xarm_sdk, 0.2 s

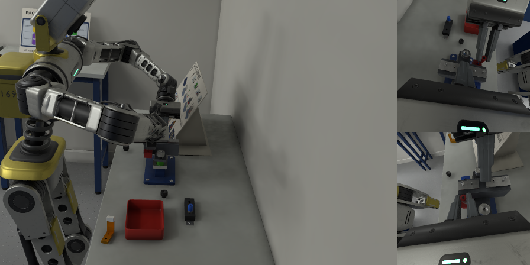R 349 14 136, -9 76 -64, 99 11 0, 14. L 399 60 148, -1 -77 -64, -100 2 0, 0. Base. Camera 391 -1369 821, 8 90 -42, 100 -5 8
right.set_servo_cartesian([349.5, 13.7, 135.6, -179.6, -50.0, 96.2])
right.set_gripper_position(104)
left.set_servo_cartesian([399.1, 59.6, 147.6, -179.9, -50.1, -91.2])
left.set_gripper_position(0)
base.move(0.0, 0.0, 0.0)

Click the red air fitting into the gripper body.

right.set_servo_cartesian([349.9, 15.1, 130.6, -179.6, -50.0, 96.2])
right.set_gripper_position(0)
left.set_servo_cartesian([399.1, 59.4, 147.6, -179.9, -50.1, -91.3])
